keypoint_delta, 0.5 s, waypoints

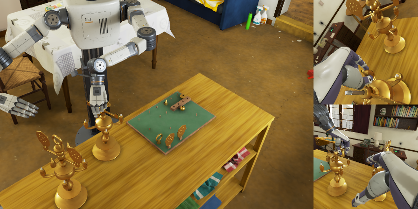R -533 978 1047, 65 72 24, 70 -44 -56, 96, tips 15 -12 123, 21 106 124, 4 106 125, -13 107 122, -28 104 102. L -240 1018 1070, 0 100 -1, -11 1 99, 6, tips 16 -32 125, 15 -62 126, 6 -44 64, -10 -42 57, -22 -41 52. Base. Camera 2156, 3 66 75, 100 -4 0

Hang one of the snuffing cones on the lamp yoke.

R500500500 L500499500499501505500501496t500503500i500497500m500500500r500501501l500500501 B500500500
